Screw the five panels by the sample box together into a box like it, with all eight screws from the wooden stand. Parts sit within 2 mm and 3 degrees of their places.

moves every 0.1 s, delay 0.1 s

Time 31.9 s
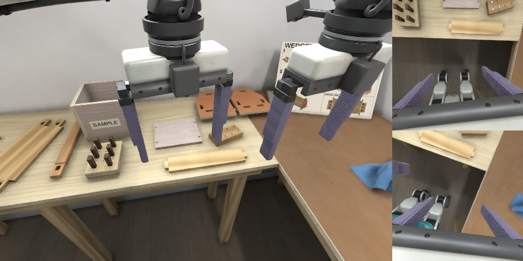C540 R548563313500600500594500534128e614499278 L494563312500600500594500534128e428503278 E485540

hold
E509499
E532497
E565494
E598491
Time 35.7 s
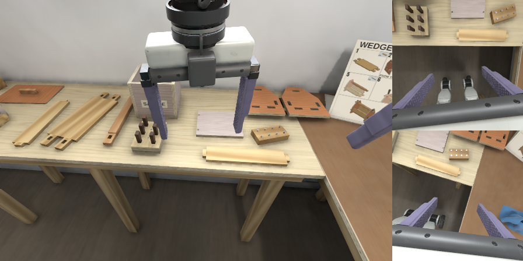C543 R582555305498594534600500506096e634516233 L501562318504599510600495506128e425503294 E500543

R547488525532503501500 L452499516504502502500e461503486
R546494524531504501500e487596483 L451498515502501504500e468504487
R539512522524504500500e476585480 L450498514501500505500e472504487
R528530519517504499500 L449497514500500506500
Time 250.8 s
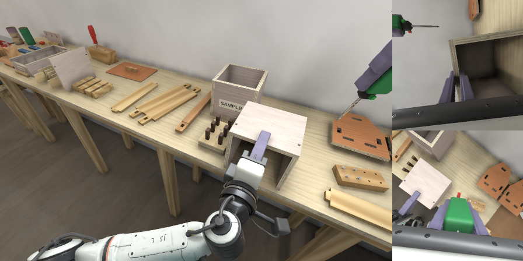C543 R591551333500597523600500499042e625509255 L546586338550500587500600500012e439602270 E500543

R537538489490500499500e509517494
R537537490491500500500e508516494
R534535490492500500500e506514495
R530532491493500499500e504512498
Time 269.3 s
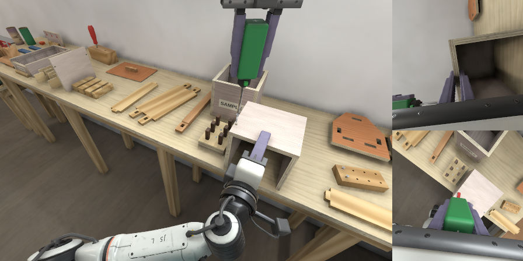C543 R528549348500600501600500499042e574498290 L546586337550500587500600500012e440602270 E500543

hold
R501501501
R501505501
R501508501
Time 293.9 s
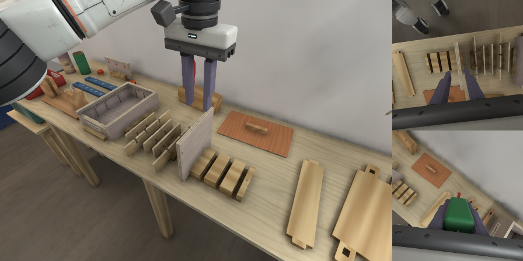C543 R609541323500592539600500499042e634520240 L503567344500600500414500551036e444520302 E500543

L500502500
L498511501501501501500
L496520502502501502500
L497523503500501501500
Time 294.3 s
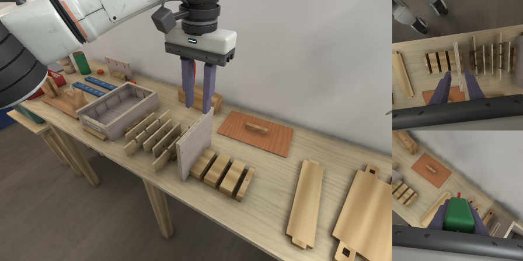C543 R609541323500592539600500499042e634520240 L502570344499600501415498552036e443521302 E500543

L500520503498501498500
L501511502
hold
hold
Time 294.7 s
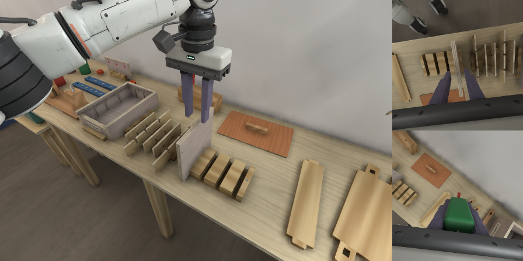C543 R609541323500592539600500499042e634520239 L502577345500600500415500553036e442526302 E500543

hold
hold
hold
L500500499
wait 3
L500510499
L500520499500499500500
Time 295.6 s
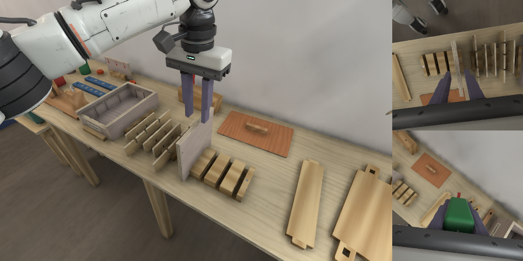C543 R609541323500592539600500499042e634520240 L502577345500600500415500553036e442526303 E500543

L499525500
L499525501
L500525500
L500524499e495509500
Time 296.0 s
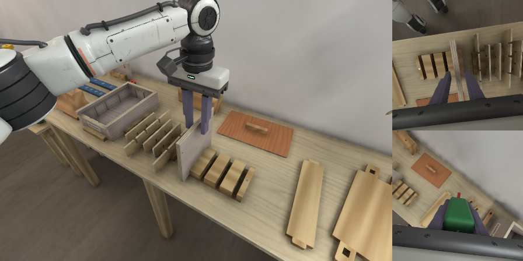C543 R609541323500592539600500499042e634520240 L502588345500600500415500552036e440532303 E500543

L500521500
L500516500
L500509500
hold
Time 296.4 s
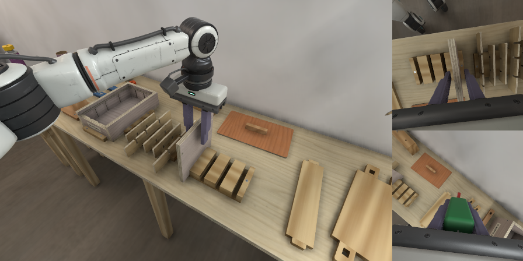C543 R609541323500592539600500499042e634520239 L502597345500600500415500552036e439536303 E500543

hold
hold
L499500500500500500464
hold
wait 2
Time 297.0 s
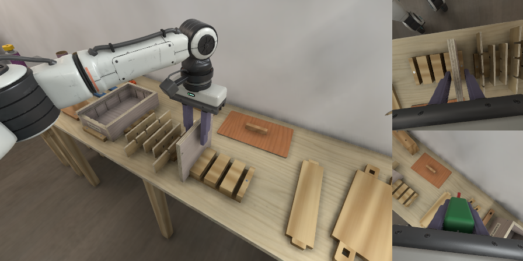C543 R609541323500592539600500499042e634520239 L502597345500600500415500552028e439536303 E500543

hold
hold
L500493500
L500482500
L500471500
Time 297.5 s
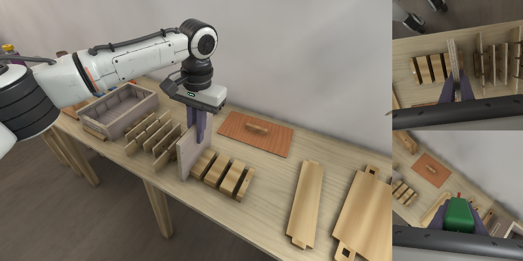C543 R609541323500592539600500499042e634520239 L501596345500600500415500552012e439536303 E500543

L500465499501501500500
L503465498502498496500
L510468497504491488500
L515477497506486482500
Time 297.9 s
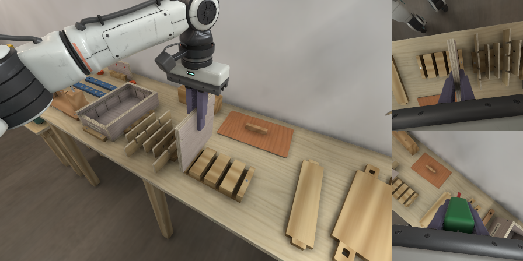C543 R609541323500592539600500499042e634520239 L502584345501600501415500552012e439530303 E500543

L518488496507483478500e461509496
L519495495507482477500
L519496495506482476500
L519495496507481475500
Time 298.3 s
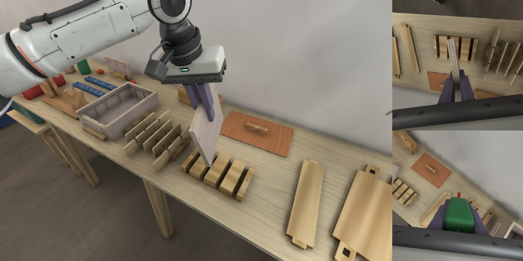C543 R609541323500592539600500499042e634520239 L510576343531594516408525530012e423533302 E500543

L517495497507481476500
L517494496507482476500
L517494496507482476500
L516494496507482476500
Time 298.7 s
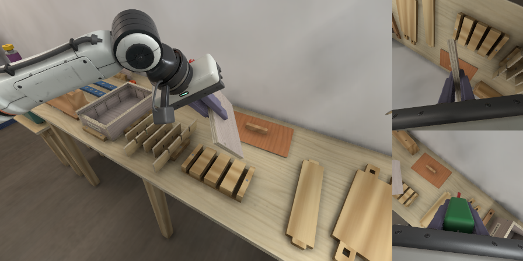C543 R609541323500592539600500499042e634520239 L518574341555574538418556509012e410544297 E500543

L515493496507482476500
L514493497507481476500
L514492497508481475500
L513491497508481475500
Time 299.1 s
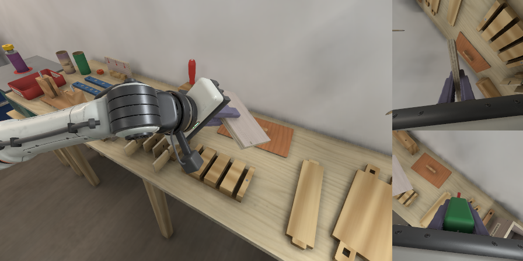C543 R609541323500592539600500499042e634520239 L524571340563550559439579498012e409559294 E500543

L512491497508481476500
L510491497508482477500
L508492496508483478500
L506493496507486481500
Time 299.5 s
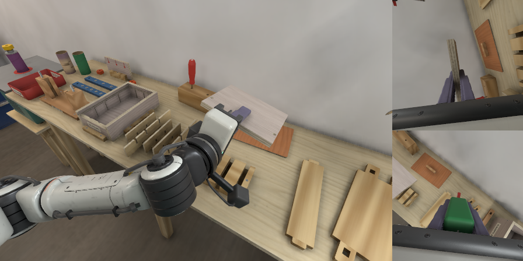C543 R609541323500592539600500499042e634520240 L530568338554516583478597495012e423583287 E500543

L504494497505490487500
L502496498503494493500
hold
L500499500501500499500
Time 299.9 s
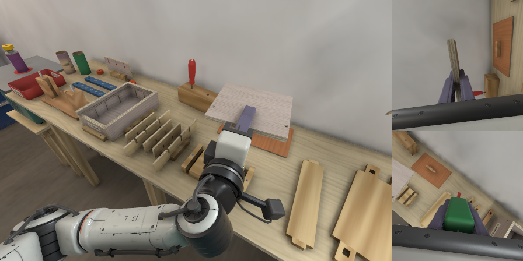C543 R609541323500592539600500499042e634520240 L532566337542501591498600500012e434593280 E500543

hold
hold
B499500502
B495500508
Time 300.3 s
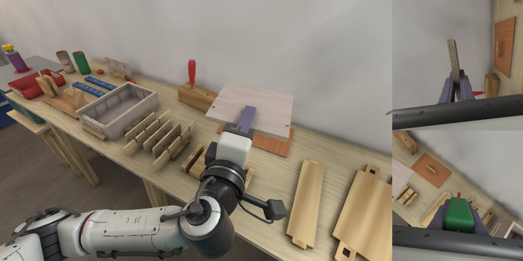C543 R609541323500592539600500499042e634520239 L532566337541500591500600500012e434593280 E500543

B490500517
B485500526
R499498499 B480499534
L499499500 B476499542
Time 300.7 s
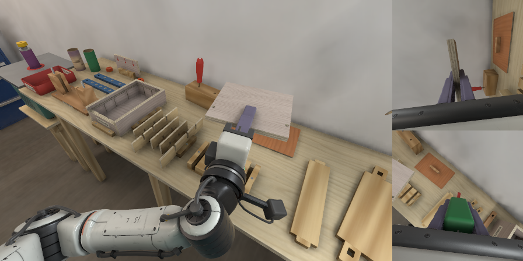C543 R609541323500592539600500499042e634520239 L532566337541500591500600500012e434593280 E500543

R499499500 B472499550
L498499499 B468498556
B464498562
B462498568
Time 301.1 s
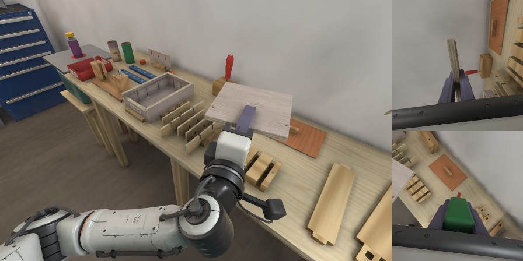C543 R609541323500592539600500499042e634520240 L532566337541500591500600500012e434593280 E500543

R499498499 B459497572
B457497575
B456497578
B455497580
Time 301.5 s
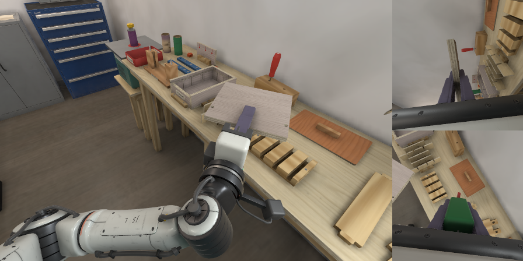C543 R608541323500592539600500499042e634520240 L532566337541500591500600500012e433593280 E500543

B454496580
L500499500 B454496580
B456497578
B457497576
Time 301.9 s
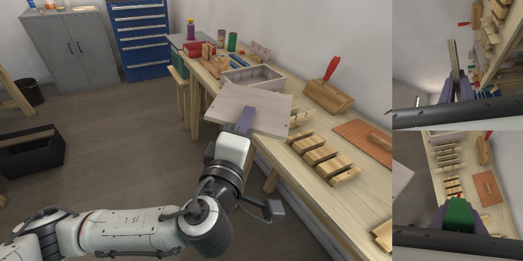C543 R608541323501592539600500499042e633520241 L532566337541500591500600500012e432593275 E500543

B459497573
B461497569
B464498563
B467498558
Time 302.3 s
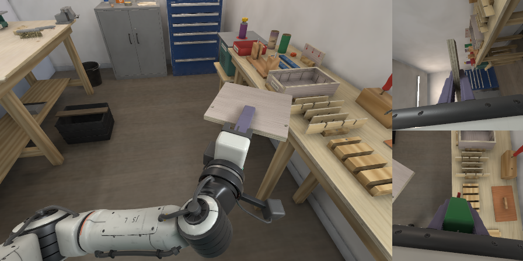C543 R608541324501592539600500499042e633520241 L531566337541500591500600500012e432593276 E500543

B471499551
R501499499 L501499500 B475499544
B480499536
B485500528
